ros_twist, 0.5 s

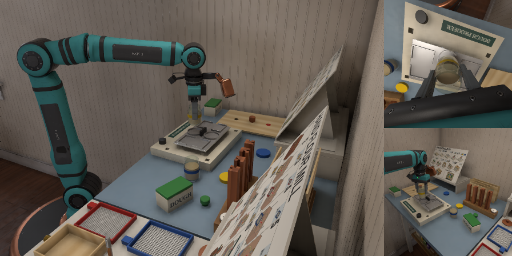R 556 55 140, 0 0 -100, -11 99 0, 53. Base. Camera 674 -1053 616, -10 89 -44, 99 11 -2

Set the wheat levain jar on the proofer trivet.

twist: {linear: {x: -0.001, y: 0.000, z: -0.020}, angular: {x: 0.00, y: 0.00, z: 0.00}}
gripper: {position: 0.043}
cmd_vel: {linear: {x: 0.000, y: 0.000}, angular: {z: 0.000}}
